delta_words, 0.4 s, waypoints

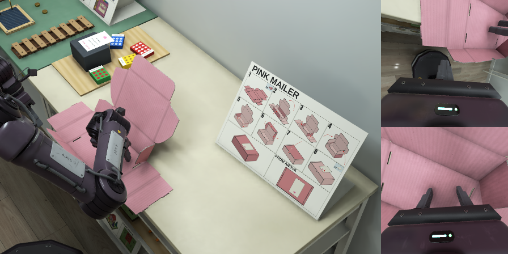R -238 1272 1086, 11 95 29, 93 0 -36, 60. L -512 1241 1201, 45 86 -23, 55 -47 -69, 0. Base. Camera 2090, 0 73 69, 100 0 0

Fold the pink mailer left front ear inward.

R right 1 down 12 near 1 tipaway 0 open 1 L right 23 down 8 near 42 tipaway 0 open 1 B500500500
